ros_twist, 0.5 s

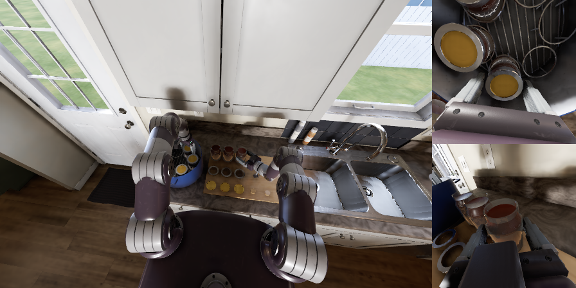R 589 -101 85, 68 69 -26, 71 -71 0, 79. L 572 267 130, 5 -2 -100, 43 90 0, 80. Base. Camera 20 10 903, 62 8 -78, 12 -99 0

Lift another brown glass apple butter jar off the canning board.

right_twist: {linear: {x: 0.001, y: 0.000, z: -0.001}, angular: {x: 0.00, y: 0.00, z: 0.00}}
right_gripper: {position: 0.050}
left_twist: {linear: {x: 0.000, y: -0.001, z: 0.030}, angular: {x: -0.01, y: -0.09, z: 0.00}}
left_gripper: {position: 0.081}
cmd_vel: {linear: {x: 0.000, y: 0.000}, angular: {z: 0.000}}
